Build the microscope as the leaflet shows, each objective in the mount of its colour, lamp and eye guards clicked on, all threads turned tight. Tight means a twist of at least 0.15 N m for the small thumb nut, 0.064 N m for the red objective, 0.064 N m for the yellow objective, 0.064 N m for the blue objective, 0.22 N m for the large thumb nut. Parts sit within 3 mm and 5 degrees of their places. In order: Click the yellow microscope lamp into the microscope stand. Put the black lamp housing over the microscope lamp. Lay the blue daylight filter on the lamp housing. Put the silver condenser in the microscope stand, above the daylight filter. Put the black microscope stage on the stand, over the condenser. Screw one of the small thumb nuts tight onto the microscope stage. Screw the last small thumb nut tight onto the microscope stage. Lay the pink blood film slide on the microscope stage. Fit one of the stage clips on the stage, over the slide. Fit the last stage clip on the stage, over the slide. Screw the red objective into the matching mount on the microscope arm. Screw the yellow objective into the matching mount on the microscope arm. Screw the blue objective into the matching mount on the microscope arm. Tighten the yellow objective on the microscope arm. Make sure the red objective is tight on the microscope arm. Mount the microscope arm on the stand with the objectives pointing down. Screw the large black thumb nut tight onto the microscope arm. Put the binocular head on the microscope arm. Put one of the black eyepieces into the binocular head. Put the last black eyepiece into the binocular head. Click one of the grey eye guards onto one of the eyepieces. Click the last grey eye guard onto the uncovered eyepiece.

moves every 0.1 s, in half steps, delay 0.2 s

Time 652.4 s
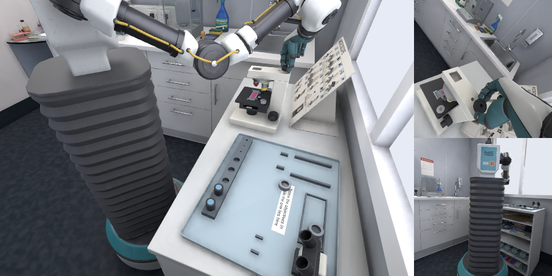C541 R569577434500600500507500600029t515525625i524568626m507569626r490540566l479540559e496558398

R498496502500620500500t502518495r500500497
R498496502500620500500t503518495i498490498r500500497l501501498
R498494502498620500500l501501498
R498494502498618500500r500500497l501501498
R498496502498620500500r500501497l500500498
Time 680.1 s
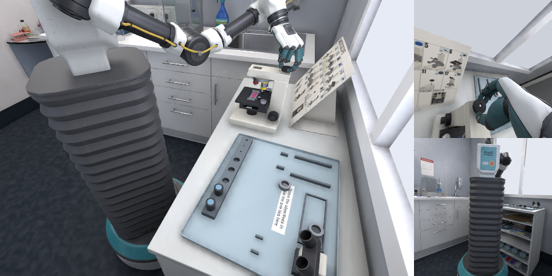C541 R568577434500600500551500414025t511525624i523566625m506565625r490542556l478542551e484556429

R498496502500388500500t500496500i500504500m500505500
R496496501500382500500m500503500
R496496501500384498500
R498496502500390498500t501500500i500501500m500501500r500499502l500499502
R498496502500428498500t503501500i500501500r500499504l501498503
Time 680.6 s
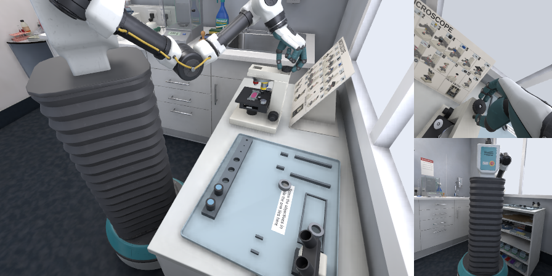C541 R569577434499600501598501479035t511521624i524570625m506570625r490542556l478542551e478569420

R498496502500470500500t503501500i500501500m500501500l501498506
R495496503t503501500m500501500r500499506l500499503
hold
Rr500500505l500500502
Rr500500502
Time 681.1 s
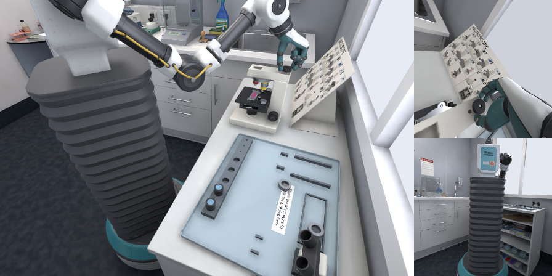C541 R569577434500600500598500521035t514521624i524571625m506571625r490540562l478540556e480571414

Rt500505500i500496500m500495500r500500502l501499503
hold
R496498501t500505500i500496500m500495500
Rt500499500i500501500m500495500
R496498501500504500500t501504499i500498499m500498499
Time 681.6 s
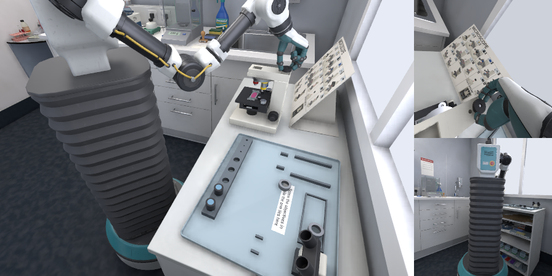C541 R569577434500600500598500521029t515525625i524569625m506568625r490540566l479539559e480571414

R496498501500518500500t501514497i499493499m500494498r500500498l500501499
R496498501500532500500t502522494i499489498m500491496r500500497l501500497
R496496501500540500500t502517495i499492498m500493497l501501497
R498496502500544500500t504518495i499491498m500491497r500500497
R498496502498546500500t505520494i498490497m500490496r500500497l501501498
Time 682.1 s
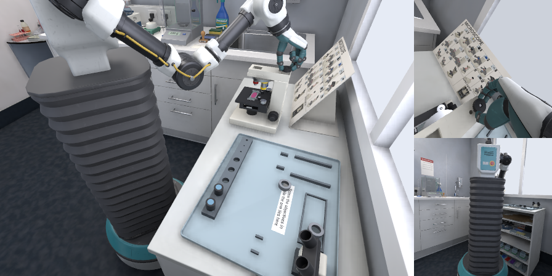C541 R568577434500600501600500502025t512528624i524567625m506566625r490540564l479539557e478570418

R498496500498546500500t507522493i498489497m499489496l500500498
R498496500500544500500t509522493r500500497l500500498
R498496500500544500500t510522493l500500498
R498496500500544500500t511522493m500490496r500501497l500501498
R498496500498544500500
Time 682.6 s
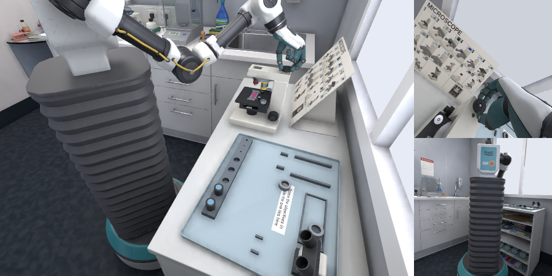C541 R568577434500600501593501464023t510528624i524566625m506566625r490540560l479540554e478567424

R498496502498528500500
R498496502500512500500t513522493r500501498l500501498
hold
Rt515522493
Rt516523493r500501499
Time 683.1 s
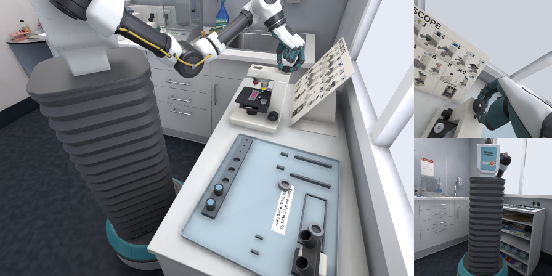C541 R568577434500600501584501446023t509528623i525566625m506566625r490541557l478542551e479565426

Rt508512497i498495498m500495498r500501500
R499496504500500500500t499500500i500499500m500499500r500500501
R501496504500476500500t499498500i500502500m500502500r500499501
R499496504500436500500t500496500i500504500m500504500
R497496504500404500500t501497500i500505500m500505500
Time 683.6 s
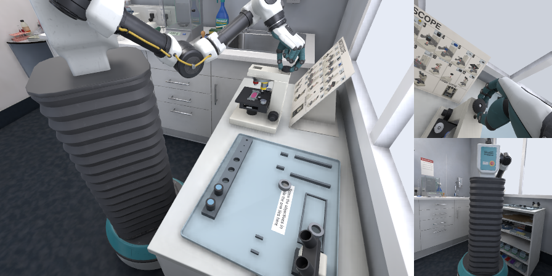C541 R569577434500600501587501451026t507526624i525567625m506566625r490542557l478542551e479565426

R496496501500392498500t501498500i500503500
R496496499500414498500
R496496499500454498500
Rt501499500r500500501l500499501
Rt504499500r500500502l501497503
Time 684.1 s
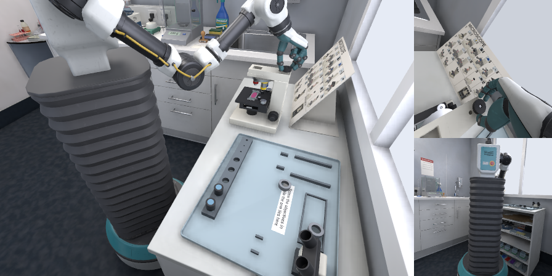C541 R569577434500600500598500520034t508522624i525571625m506571625r490541557l478542551e480570414

R497496504t505499500i499501500r500499506l500499504
Rt505505500i499496500m500495500r500499508l501499508
R496496499t503504500
Rt502501500m500495500
R496498501t501498500i500496500m500495500
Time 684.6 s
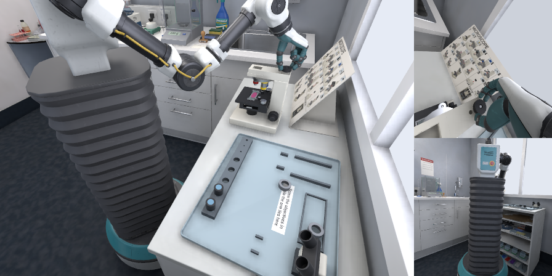C541 R569577434500600500598500521030t514523624i524568625m506568625r490540565l479539558e480571414

R496498501500504500500t501504500i500499500m500498499
R496498501500518500500t501514498i499495499m499494498r500500498l500500498
R496498501500532500500t502523494i499491497m499490496r500500497
R496496501500542500500t502523493i499490497m499488495l501500497
R496496499500544500500t504523493i498488497m500486495r500500497
